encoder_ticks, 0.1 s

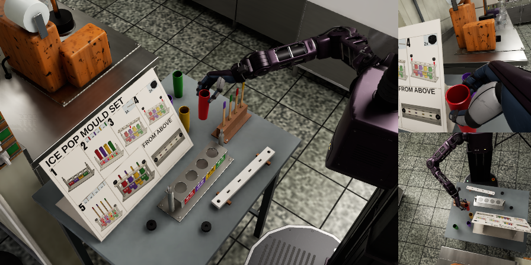R joints 33 57 -55 104 40 -23 88, 533 -146 178, 21 77 -60, 97 -26 0, 30, tips 13 17 105, 18 60 105, 3 60 105, -10 55 102, -23 57 92. Torso joints 763. Base. Camera 156 709 1220, 25 -55 -80, -90 -43 1
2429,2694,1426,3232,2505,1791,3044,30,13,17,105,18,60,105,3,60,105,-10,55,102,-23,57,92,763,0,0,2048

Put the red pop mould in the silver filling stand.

2405,2632,1477,3311,2416,1676,3101,16,13,25,103,18,56,104,3,57,105,-10,55,102,-23,57,92,763,0,0,2048
